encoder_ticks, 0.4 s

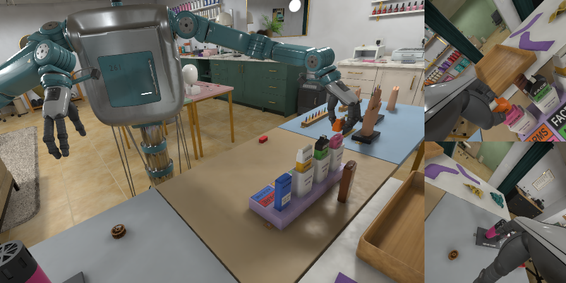R joints 62 30 -66 117 33 -97 70, 463 -97 1100, 0 0 -100, 100 0 0, 96, tips 15 -12 123, 21 106 124, 4 106 125. L joints -2 68 7 69 64 -48 7, 399 686 1004, 0 0 -100, -88 -47 0, 18, tips 15 -31 124, 20 -64 125, 5 -64 125. Torso joints 450. Base. Camera 1006 219 1316, -89 7 -45, 12 99 -10
2754,2392,1293,3381,2423,943,2847,96,15,-12,123,21,106,124,4,106,125,2021,2821,2132,2831,2780,1507,2133,18,15,-31,124,20,-64,125,5,-64,125,450,0,0,2048

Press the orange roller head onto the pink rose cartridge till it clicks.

2753,2392,1292,3381,2422,945,2847,96,15,-12,123,21,106,124,4,106,125,2047,2806,2106,2814,2762,1519,2140,3,18,-60,112,20,-45,118,4,-55,121,450,0,0,2048
